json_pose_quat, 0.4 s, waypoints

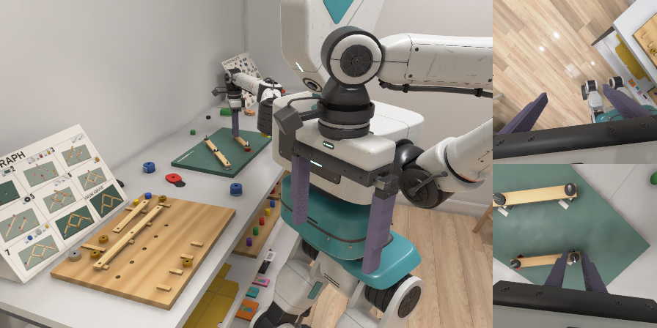R -172 -790 833, 0 0 -100, -46 -89 0, 32. L 349 268 1107, 0 0 -100, 0 -100 0, 128. Base. Camera 706 571 1442, -51 -74 -43, -82 57 -2
{"right": {"position": [-0.172, -0.790, 0.833], "rotation": [0.000, -0.971, 0.239, 0.001], "gripper": 0.032}, "left": {"position": [0.349, 0.268, 1.107], "rotation": [0.001, 1.000, -0.001, 0.001], "gripper": 0.128}, "base": [0.000, 0.000, 0.000]}

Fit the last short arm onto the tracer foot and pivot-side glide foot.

{"right": {"position": [-0.145, -0.775, 0.891], "rotation": [0.000, -0.981, 0.194, 0.001]}}
